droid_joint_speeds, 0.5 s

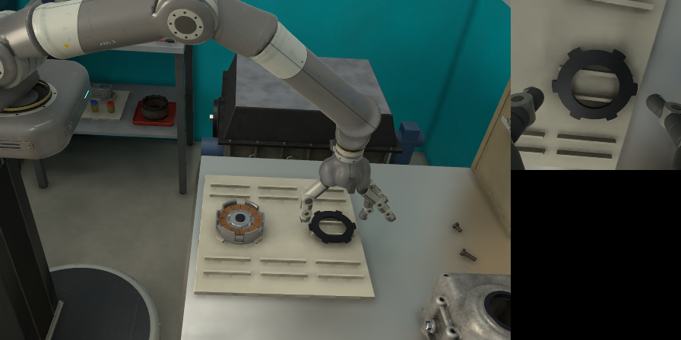R joints 12 64 17 67 -35 59 -14, 754 -35 69, 2 0 -100, 100 9 2, 119, tips 0 -72 176, 30 125 157, 0 70 178, -30 124 157. Torso joints 842. Base. Camera 499 -884 873, 5 78 -63, 100 -1 7

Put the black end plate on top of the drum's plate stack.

[-0.01, 0.06, -0.01, -0.03, 0.01, -0.04, 0.01, 0.21, 0.000, 0.000, 0.000, 0.000, 0.000, 0.000, 0.000, 0.000, 0.000, 0.000, 0.000, 0.000, 0.000, 0.000, 0.000, 0.000]
